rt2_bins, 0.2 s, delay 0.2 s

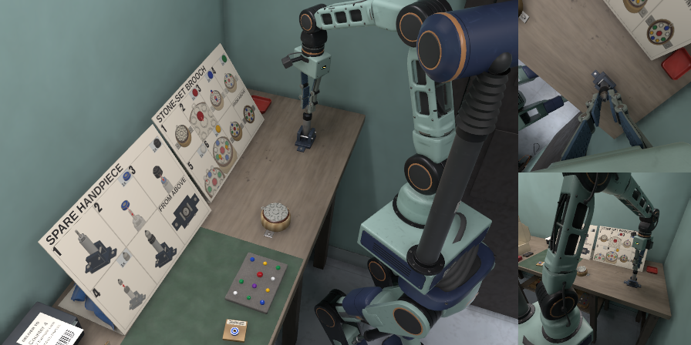R 483 -21 999, 0 1 -100, 100 -3 0, 19. Camera -383 925 1914, 55 -47 -69, -66 -76 0

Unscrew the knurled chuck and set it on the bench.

0 128 128 128 127 128 210 255
